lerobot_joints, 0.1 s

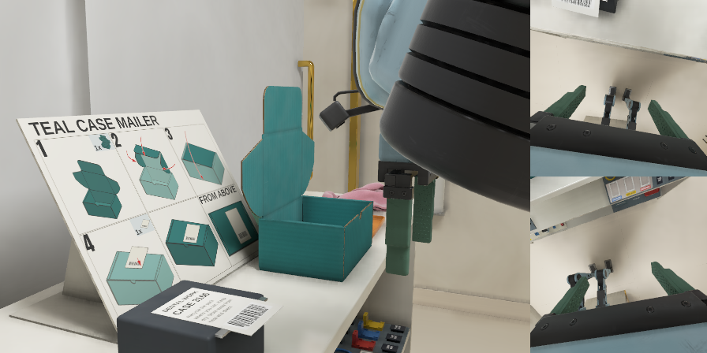R joints 24 123 25 124 124 -83 41, 383 -338 156, 0 0 -100, 0 -100 0, 110. L joints 143 31 -88 106 110 -96 77, 459 110 140, 0 0 -100, 0 -100 0, 110. Torso joints 318. Base. Camera 356 642 295, 45 -88 -16, -89 -46 0
{"right_j1.pos": 23.5, "right_j2.pos": 122.9, "right_j3.pos": 25.0, "right_j4.pos": 123.5, "right_j5.pos": 124.3, "right_j6.pos": -82.6, "right_j7.pos": 41.4, "right_grip.pos": 100, "left_j1.pos": 142.7, "left_j2.pos": 31.1, "left_j3.pos": -88.4, "left_j4.pos": 106.2, "left_j5.pos": 109.7, "left_j6.pos": -96.4, "left_j7.pos": 76.6, "left_grip.pos": 100, "t1.pos": 318.4, "forward.pos": 0.0, "left.pos": 0.0, "turn_left.pos": 0.0}

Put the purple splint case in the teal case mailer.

{"right_j1.pos": 23.6, "right_j2.pos": 122.8, "right_j3.pos": 24.9, "right_j4.pos": 123.6, "right_j5.pos": 124.2, "right_j6.pos": -82.7, "right_j7.pos": 41.4, "right_grip.pos": 100, "left_j1.pos": 142.7, "left_j2.pos": 30.9, "left_j3.pos": -88.4, "left_j4.pos": 106.2, "left_j5.pos": 109.7, "left_j6.pos": -96.4, "left_j7.pos": 76.6, "left_grip.pos": 100, "t1.pos": 318.3, "forward.pos": 3.8, "left.pos": -16.0, "turn_left.pos": 0.6}
